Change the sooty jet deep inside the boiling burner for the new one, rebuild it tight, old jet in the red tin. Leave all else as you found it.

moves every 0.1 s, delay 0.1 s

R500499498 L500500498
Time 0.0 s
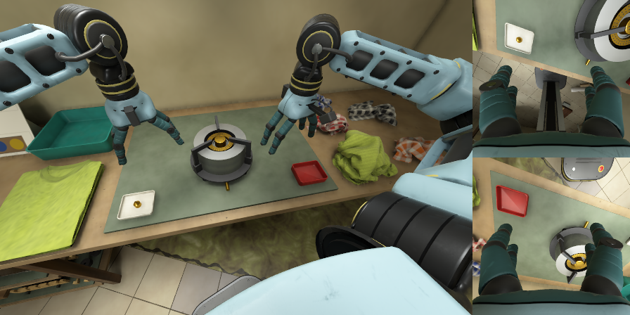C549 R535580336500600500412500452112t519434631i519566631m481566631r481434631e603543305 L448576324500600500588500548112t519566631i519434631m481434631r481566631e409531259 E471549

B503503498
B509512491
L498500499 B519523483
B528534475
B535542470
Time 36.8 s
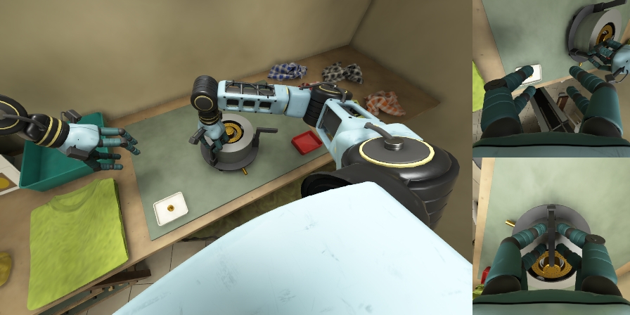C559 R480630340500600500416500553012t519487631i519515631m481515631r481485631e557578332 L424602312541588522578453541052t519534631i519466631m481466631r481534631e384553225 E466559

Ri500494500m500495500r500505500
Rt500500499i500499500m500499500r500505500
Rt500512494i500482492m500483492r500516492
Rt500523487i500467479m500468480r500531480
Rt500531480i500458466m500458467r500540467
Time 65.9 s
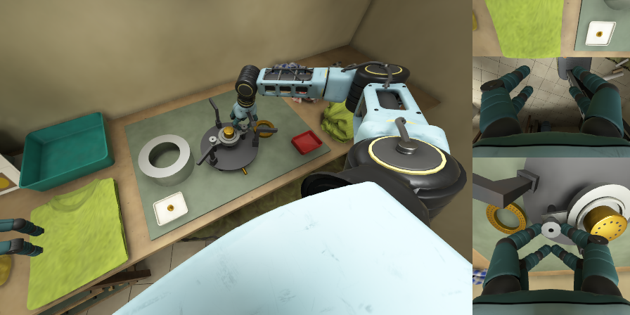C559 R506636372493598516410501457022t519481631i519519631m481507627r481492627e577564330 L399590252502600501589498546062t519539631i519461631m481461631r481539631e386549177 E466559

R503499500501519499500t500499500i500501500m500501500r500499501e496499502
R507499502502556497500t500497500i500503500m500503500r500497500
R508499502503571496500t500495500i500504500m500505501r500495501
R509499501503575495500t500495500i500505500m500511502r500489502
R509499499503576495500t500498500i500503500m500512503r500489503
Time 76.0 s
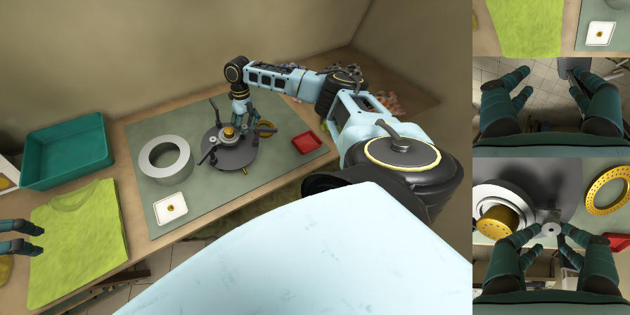C559 R511635364517595474585500553026t519479631i519521631m481521631r481479631e562572333 L399590252502600501589498546062t519539631i519461631m481461631r481539631e386549177 E466559

Rt500511496i500483494m500485494r500515494
Rt500518492i500472487m500475488r500525488
R502500500500486501500t500520491i500469485m500475487r500525487
R504499502499463503500t500521491i500469484m500483491r500517491
R506499505498441504500t500519492i500471486m500487493r500514493
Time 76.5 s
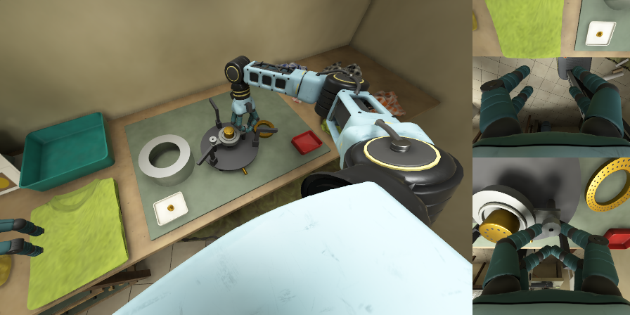C559 R510635364516595474586500551021t519482630i519519631m481505625r481494625e563572333 L399590252502600501589498546062t519539631i519461631m481461631r481539631e386549177 E466559

R506499507497429504500t500518493i500472487m500488494r500512494e497493503
R504499508497425504500t500517494i500473488m500489495r500511495e501492502
R502499509497424504500i500474489m500490496r500510496e506491501
R500500508497424505500t499516494i500476490m500491496r500509496e512492499
R498500508497424505500t499515494i500477490m500492496r500508496e515492498
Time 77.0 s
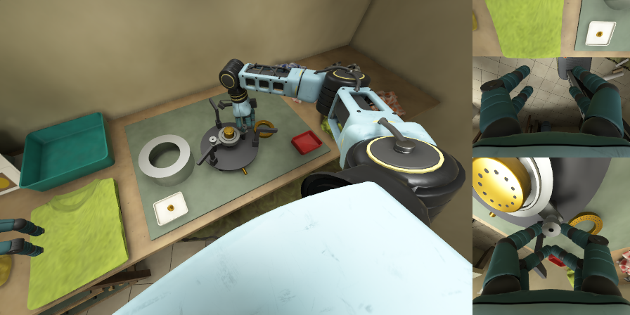C559 R512636368528596493508505600021t519481631i519519631m481506626r481494626e563570334 L399590252502600501589498546062t519539631i519461631m481461631r481539631e386549177 E466559

R496500507497424504500t500514495i500480492m500494497r500506497
R494500506497424504500t500513496i500482493m500496498r500504498
R493500504497424504500t500512496i500483494m500497499r500503499
R492500503497424504500i500484494m500497499r500502499
R492500501497424504500t500511496i500485495m500498499
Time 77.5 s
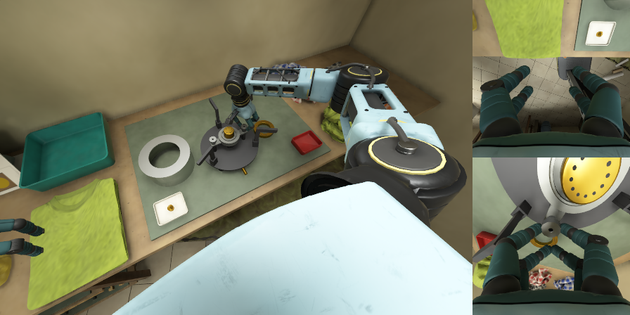C559 R510636372516598515415506552022t519481631i519519631m481506627r481494627e570566333 L399590252502600501589498546062t519539631i519461631m481461631r481539631e386549177 E466559

R491500499497424504500m500499499r500501499
R492499496497424504500t500510497e515491495
R492499494497423504500i500485495
R495499496498450503500t500505499i500493498m500499500r500501500
R500499499500497501500t500501500i500501500m500500501r500500501
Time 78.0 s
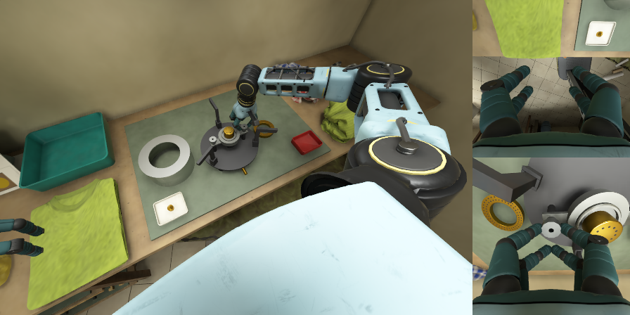C559 R506636371491599515415500447022t519481631i519519631m481507627r481493627e578563330 L399590252502600501589498546062t519539631i519461631m481461631r481539631e386549177 E466559

R505499501502540498500t500498500i500502500m500502500r500498500
R508500502503565496500t500496500i500504500m500504500r500496500
R509499501503574495500t500496500m500504500r500496500
R509499500503576495500
R509498498503577496500t500499500i500500499m500508502r500492502e478505508
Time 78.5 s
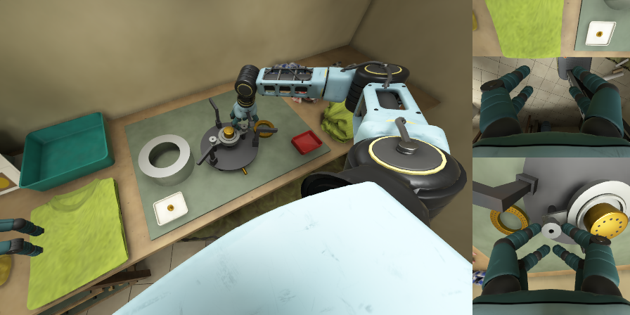C559 R508636372500598518401503484030t519477631i519523631m481510627r481490627e576565331 L399590252502600501589498546062t519539631i519461631m481461631r481539631e386549177 E466559

R509499496504576495500i500500499m500510503r500490503
R508498494504576495500i500499500m500510503r500490503
R507499492503576495500i500500501r500493502
R505499491503576496500m500504501
R503499490503576495500e482507503
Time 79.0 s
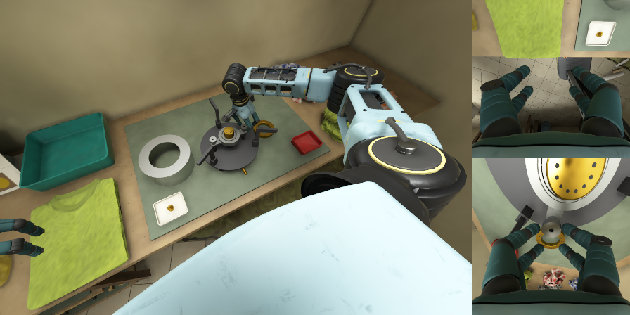C559 R512636370523597508442507581031t519476631i519523631m481521630r481479631e567568333 L399590252502600501589498546062t519539631i519461631m481461631r481539631e386549177 E466559

R501499490503576495500r500498500e485504503
R499499490503576495500m500501500
R497499491503576495500
R496499491503576495500
R496499493503563496500
